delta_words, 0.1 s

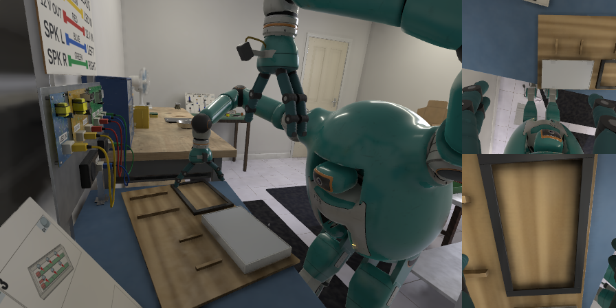R -96 379 873, 1 100 0, 86 -1 51, 126, tips 0 -95 132, 12 94 134, -12 93 134. L 80 64 466, 0 100 0, -48 0 88, 126, tips 0 75 145, 12 -74 147, -12 -74 147. Base. Camera 445, 2 28 96, 100 -7 0

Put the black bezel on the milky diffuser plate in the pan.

R right 1 down 22 away 3t500500500i500501499m500501499 L right 0
